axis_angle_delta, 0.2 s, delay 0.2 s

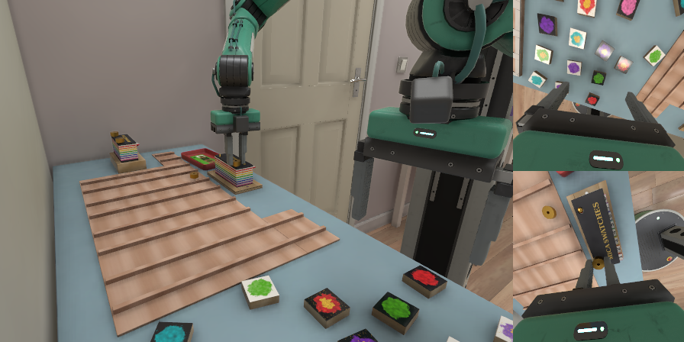R 344 -391 75, 1 0 -100, -94 35 -1, 22. L 496 67 138, 0 0 -100, 0 -100 0, 110. Base. Camera 816 143 304, -67 -66 -34, -70 71 0

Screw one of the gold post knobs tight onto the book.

right position: 0.0 -0.1 -0.1; rotation: 0.01 0.00 -1.00 33.4; gripper: 1.8
left position: 0.0 0.0 0.0; rotation: -0.40 -0.92 0.01 0.1
base: 0.0 0.0 0.0
